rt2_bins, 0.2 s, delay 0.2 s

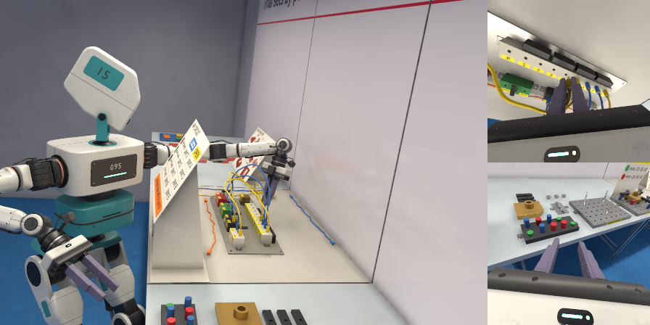R 576 -358 118, 85 23 -47, 26 -96 0, 44. L 477 542 120, -4 -31 -95, 99 -12 0, 12. Base. Camera 1382 -992 752, -54 80 -25, 80 58 11

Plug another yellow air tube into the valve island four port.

0 128 128 128 128 128 128 168 126 125 116 121 127 137 255 128 128 128
